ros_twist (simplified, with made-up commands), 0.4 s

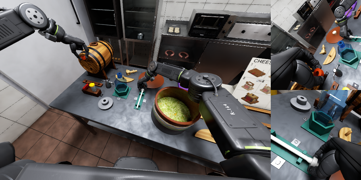R 587 -22 30, -27 -13 -95, 24 95 -20, 10, tips 13 22 104, 13 53 105, 5 36 58, -8 34 52, -17 34 47. L 563 305 303, 0 0 -100, -77 63 0, 16, tips 13 -22 105, 20 -50 106, 6 -52 106, -9 -36 47, -18 -36 43. Base. Head 3 49. Camera 133 6 547, 66 4 -75, 6 -100 0

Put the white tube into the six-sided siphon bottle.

right_twist: {linear: {x: -0.012, y: 0.022, z: 0.166}, angular: {x: 0.02, y: -0.37, z: 0.12}}
right_gripper: {position: 0.000}
right_thumb: {thumb_x: 0.000, thumb_y: 0.000, thumb_z: 0.000}
right_index: {index_x: 0.000, index_y: 0.000, index_z: 0.000}
right_middle: {middle_x: 0.000, middle_y: 0.000, middle_z: -0.008}
right_ring: {ring_x: 0.000, ring_y: 0.000, ring_z: -0.003}
right_little: {little_x: -0.001, little_y: 0.000, little_z: -0.005}
left_twist: {linear: {x: 0.000, y: 0.000, z: 0.000}, angular: {x: 0.00, y: 0.00, z: 0.00}}
left_gripper: {position: 0.001}
left_thumb: {thumb_x: 0.000, thumb_y: 0.000, thumb_z: 0.000}
left_index: {index_x: 0.000, index_y: 0.000, index_z: 0.000}
left_middle: {middle_x: 0.000, middle_y: 0.000, middle_z: 0.000}
left_ring: {ring_x: 0.000, ring_y: 0.000, ring_z: 0.000}
left_little: {little_x: 0.000, little_y: 0.000, little_z: 0.000}
cmd_vel: {linear: {x: 0.000, y: 0.000}, angular: {z: 0.000}}
head: {pan: 0.00, tilt: 0.00}
